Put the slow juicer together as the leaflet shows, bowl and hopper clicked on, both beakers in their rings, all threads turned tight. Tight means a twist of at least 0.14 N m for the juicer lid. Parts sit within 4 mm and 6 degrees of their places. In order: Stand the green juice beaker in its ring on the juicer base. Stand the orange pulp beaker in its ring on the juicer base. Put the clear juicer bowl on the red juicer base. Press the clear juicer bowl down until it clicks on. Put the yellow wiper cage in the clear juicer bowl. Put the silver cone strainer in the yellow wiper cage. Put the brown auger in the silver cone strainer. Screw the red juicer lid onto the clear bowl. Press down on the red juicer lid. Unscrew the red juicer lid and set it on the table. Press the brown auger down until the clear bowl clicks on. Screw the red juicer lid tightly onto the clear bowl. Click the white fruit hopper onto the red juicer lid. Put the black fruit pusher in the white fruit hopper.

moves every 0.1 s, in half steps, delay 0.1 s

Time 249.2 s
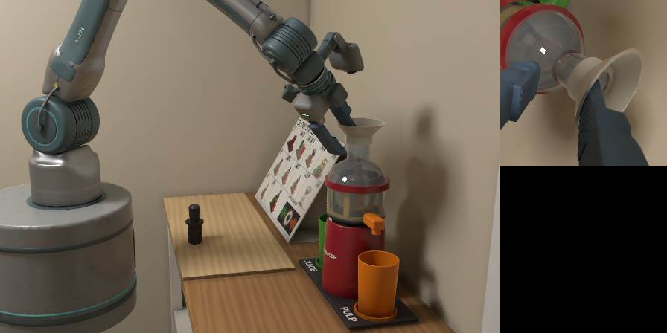C514 R552559557553571547552429548042e441467558

R487484494
R478466486
R470450476
R465446485499500501500
R466458508497500503500
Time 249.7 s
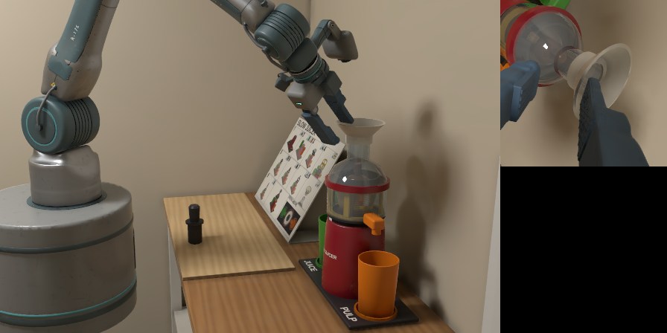C514 R548552553553571547552429548042e436464558

R458480538495500506500
R444504560492500509500
R429524571491500510500
R425536572489498512500
R425542570488498513500
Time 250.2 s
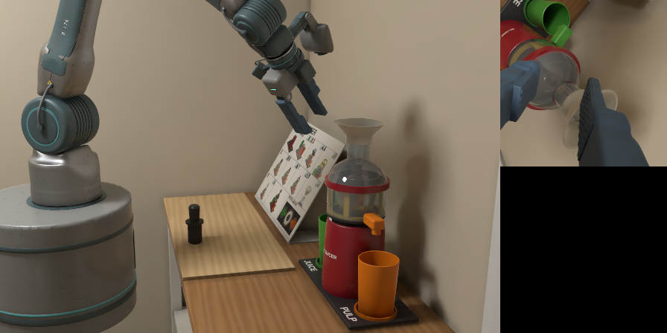C514 R534552565548577542557436552042e424459566

R429548568488500513500
R429550568487500515500
R429552568487500515500
R430552566485500516500
R430554566487500518500
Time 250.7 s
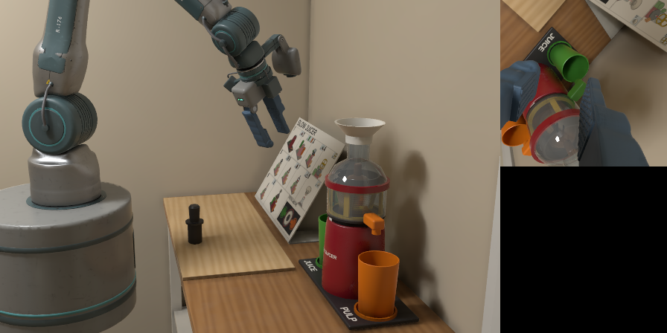C514 R516565583538587532564450559042e414456573

R430556566487500518500
R430556564485498516500
R431556562485498516500
R433558563488500516500
R432560563488500516500
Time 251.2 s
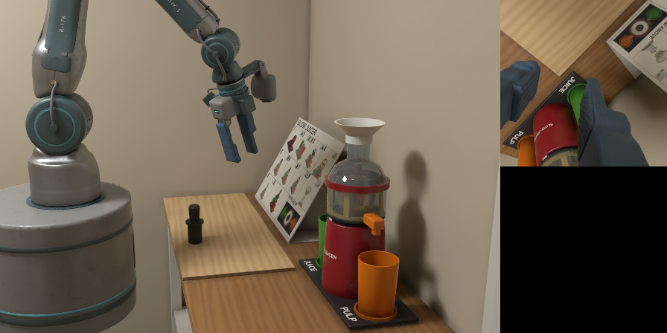C514 R499581600524595520570469564042e413456578

R432560563488500516500
R434560561488500516500
R435562560489500515500
R435564560489500515500
R435564560489502515500
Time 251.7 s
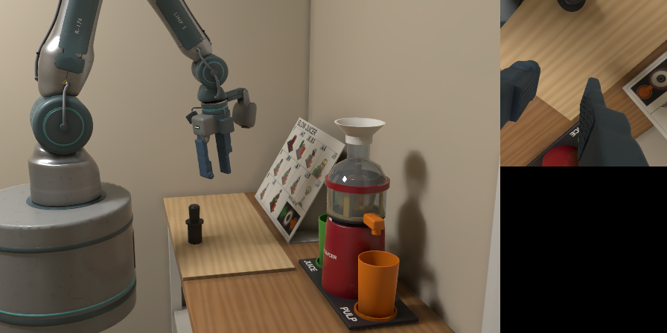C514 R482598617510599508573487567042e421458586

R440564557492502512500
R446564551493500510500
R457556539495500509500
R472544526497500506500
R485526514
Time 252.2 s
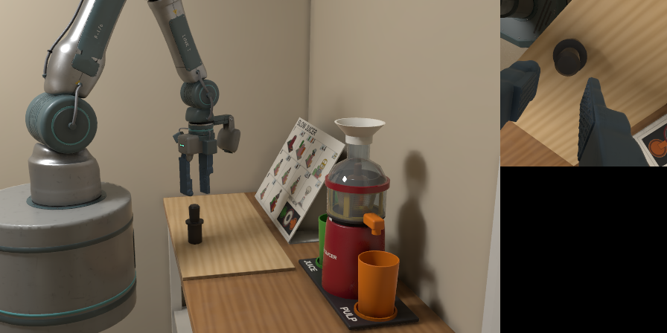C514 R469614630501600500574499567042e432465602

R494508503501500501500
hold
R500498497500500500500
R499498499
hold
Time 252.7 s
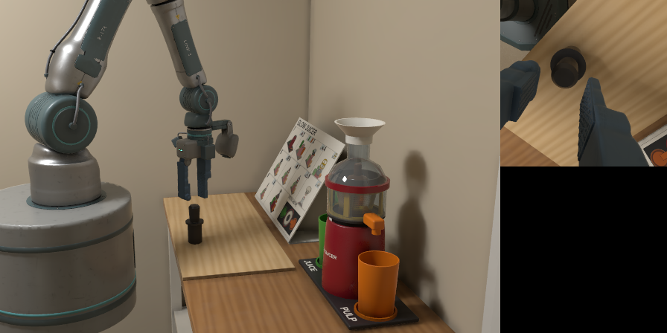C514 R468617631500600500574500567042e435467606

hold
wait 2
R498498496
hold
R500498497
hold
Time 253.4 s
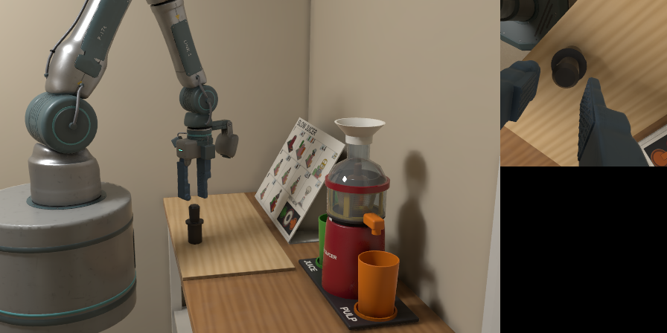C514 R468617631500600500574500567042e434467605

hold
R496510499
R493522499
R494534500
R496540499
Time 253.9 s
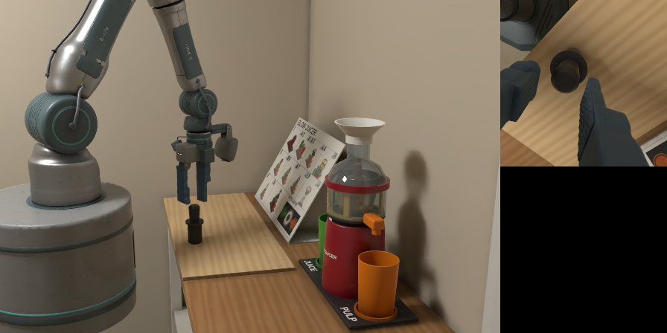C514 R467620631500600500574500567042e436468607

R496536496
R493524493
R493510493
R496502496
hold
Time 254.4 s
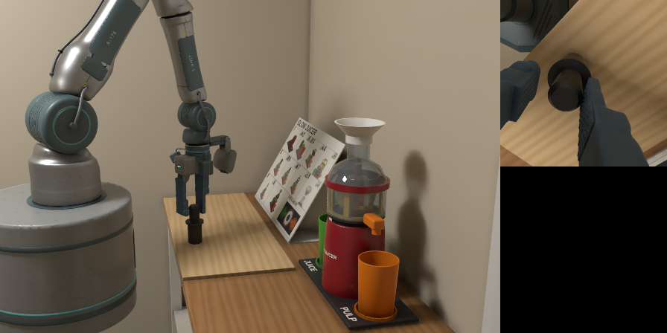C514 R466627630500600500574500567042e442472612

hold
R499498499500500500468
hold
hold
hold
hold
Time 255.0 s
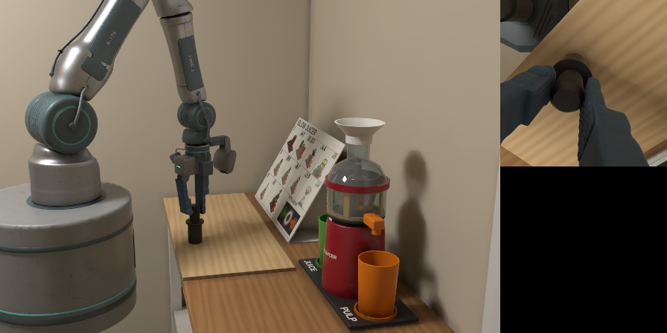C514 R466627630500600500574500567028e442473612

hold
R499496499
R499486499
R500472497
R503450494500498500500
R508428491500496500500
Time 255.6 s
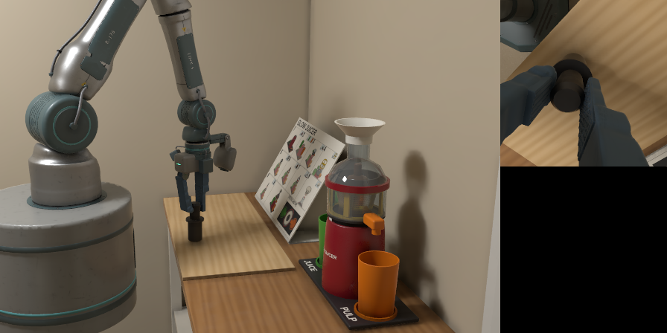C514 R466625630500600500574500567027e440471610

R519410485500494500500
R529402478500492500500
R539402471500492500500
R544406467499492501500
R548410464499492501500
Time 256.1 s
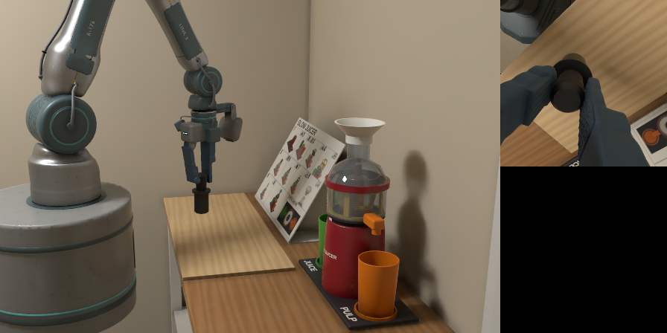C514 R472603626500600501570499571027e425461595

R552412462499490499500
R554414458499490499500
R555416456497490500500
R560420456498488501500
R562422456500488500500
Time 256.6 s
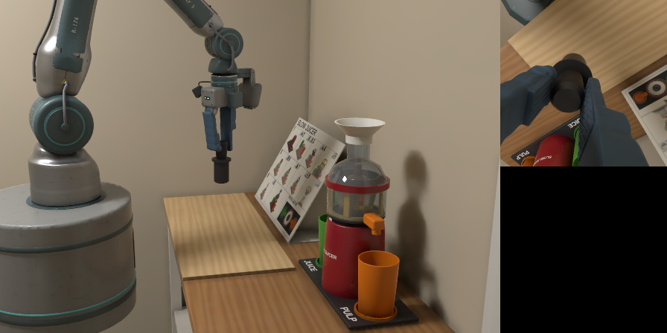C514 R486580616500600500564500577027e417457585

R563424453499488498500
R561424452499488498500
R564426452499488498500
R567428452499490498500
R567432452497490499500
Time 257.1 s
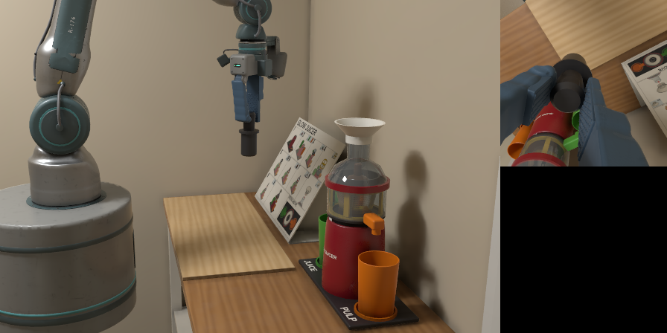C514 R503560603500600501554500584027e418457582

R567434449498488501500
R569434447500488500500
R569436447500488500500
R570438449499490498500
R572440447499490498500
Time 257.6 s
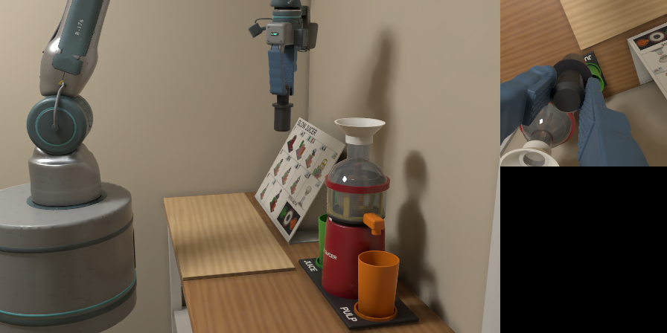C514 R522543590499600500545500589027e429460580

R574444446499490498500
R576448445499490498500
R576454445500490500500
R578462443500492500500
R577478444497492499500
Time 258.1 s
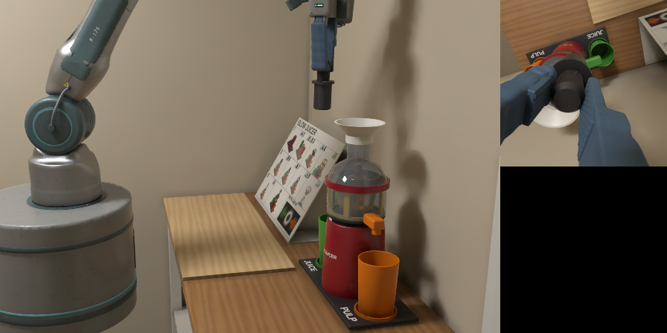C514 R542529575500600501536500593027e447468576

R571498449497494499500
R549522465499494498500
R525540481
R504538494499498498500
R498530501
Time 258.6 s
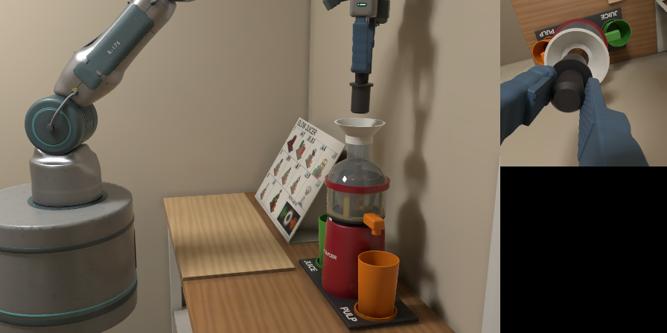C514 R558531564500600500531500595027e464480571

R497520503
R498514501
R496504501
hold
hold
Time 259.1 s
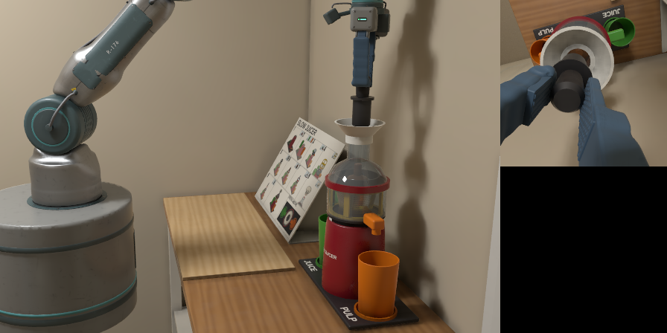C514 R558536564500600500531500595027e463480571

R496498501
hold
hold
R494496502
hold
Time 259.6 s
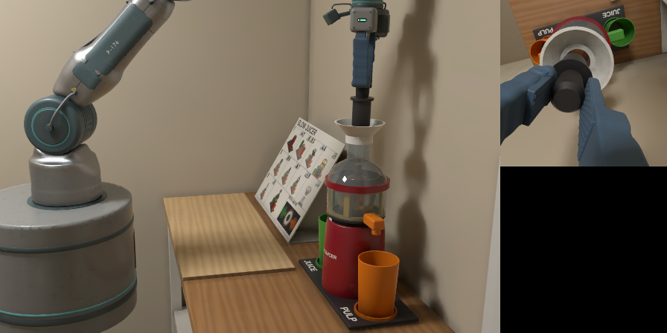C514 R558537564500600500531500595027e463480571

R495496504
hold
hold
hold
R494500502
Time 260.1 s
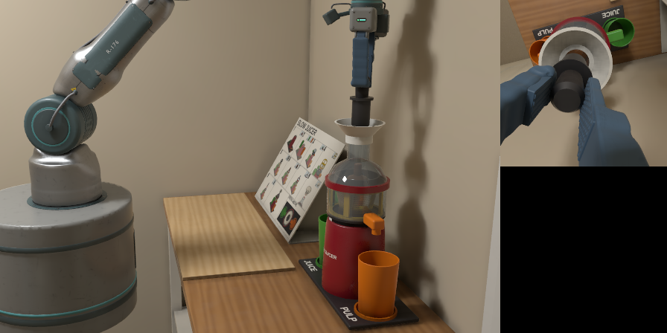C514 R558537564500600500531500595027e463480571

R494504502
R495506504
R495508504
R495508504502500499500
R495508504
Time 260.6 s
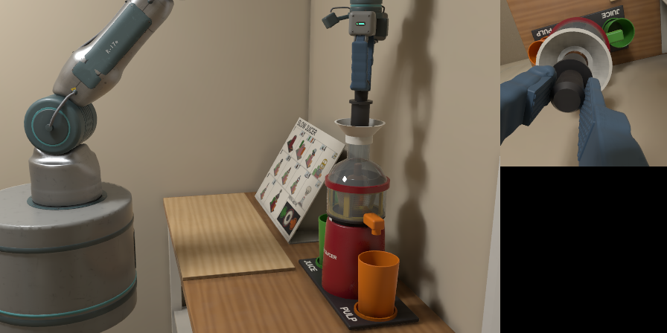C514 R558539565500600500531500595027e463479571

R496508501
R496510501
R496510501
hold
hold
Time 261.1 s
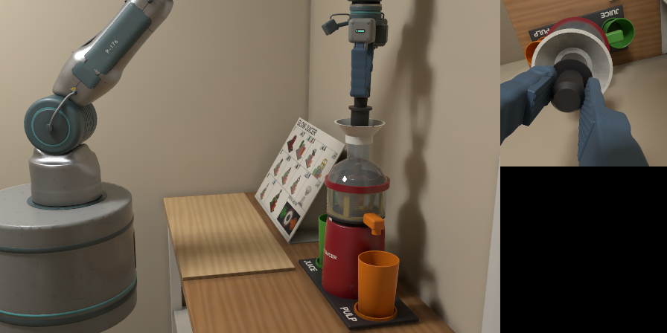C514 R558542565500600501531499595027e462479571

hold
hold
R496516501
R496532501
R496538501
R496532501
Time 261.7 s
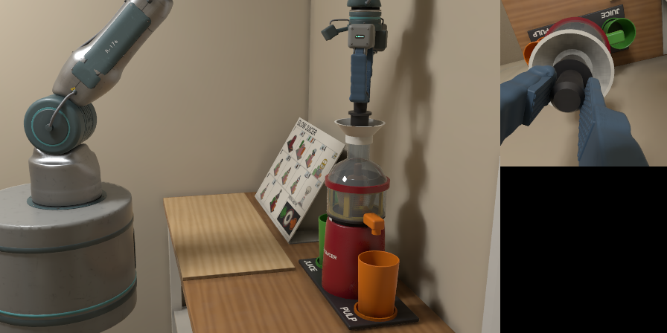C514 R558545565500600501531499595027e462479571

R496528501499498498500
R496524501
R496518501
R496512499
R496504499
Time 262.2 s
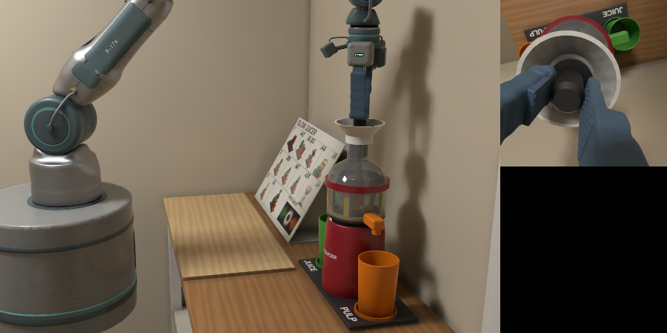C514 R558553565501600501530499595027e462479571

hold
hold
R496500501500500500510
R496500501500500500509
hold
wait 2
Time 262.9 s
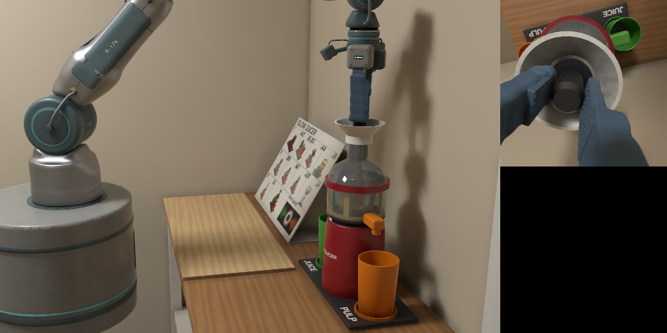C514 R558554565501600501530499595027e462479571

hold
R496496501
hold
R497492503
R497486505
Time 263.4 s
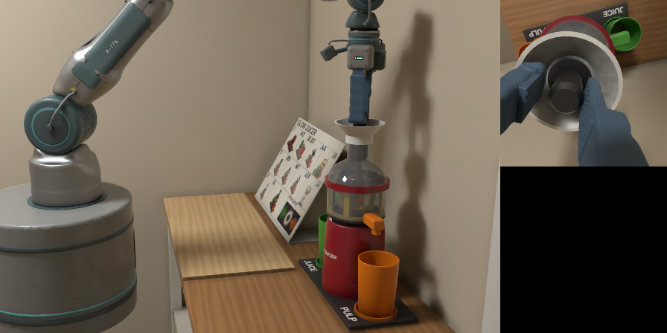C514 R558554565501600501530499595036e462479571

R496470506
R496450501
R496432499
R496424499
R496432501
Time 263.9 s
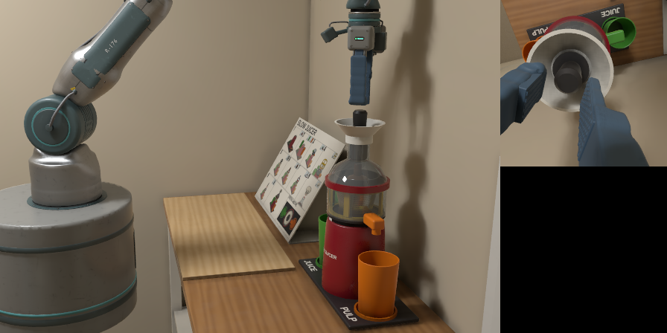C514 R558543565501600501530499595036e462479571

R496450501
R496470501
R496486501
hold
hold
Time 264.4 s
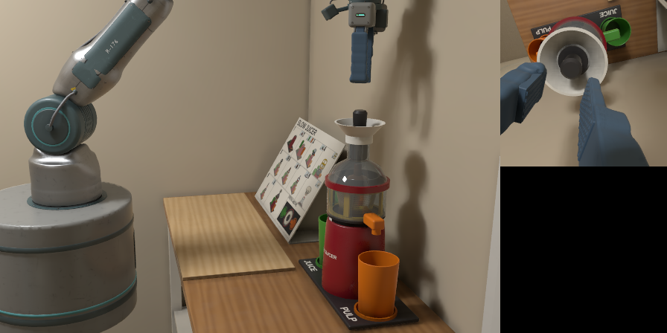C514 R558534565501600501530499595036e462479571

hold
hold
hold
hold
hold
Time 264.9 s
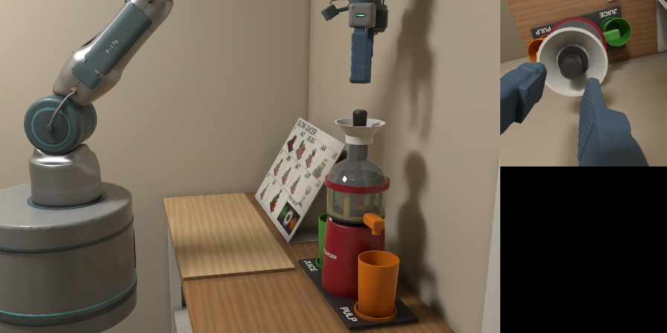C514 R558534565501600501530499595036e462479571

hold
hold
hold
hold
hold
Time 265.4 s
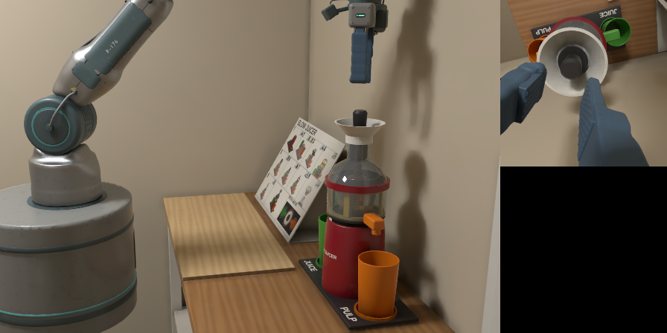C514 R558534565501600501530499595036e462479571

done
